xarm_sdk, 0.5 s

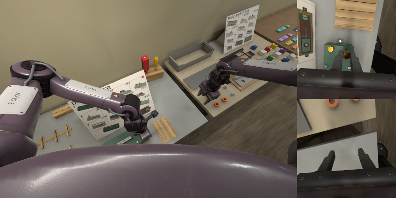R 495 -341 121, 0 0 -100, -93 -37 0, 58. L 290 16 125, 10 -17 -98, -86 -51 0, 17. Base. Head 0 60. Camera 123 -2 769, 50 0 -87, 0 -100 0
right.set_servo_cartesian([494.8, -341.2, 121.3, 179.8, 0.1, -68.5])
right.set_gripper_position(447)
left.set_servo_cartesian([290.1, 15.9, 124.8, 179.8, -11.2, -59.6])
left.set_gripper_position(134)
base.move(0.0, 0.0, 0.0)
head.move(0.0, 60.1)

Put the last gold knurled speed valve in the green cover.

right.set_servo_cartesian([494.9, -341.2, 121.4, 179.9, 0.2, -68.5])
left.set_servo_cartesian([290.1, 15.5, 116.8, 179.8, -11.1, -59.6])
left.set_gripper_position(0)
base.move(0.1, 0.1, 0.0)
head.move(0.0, 60.0)
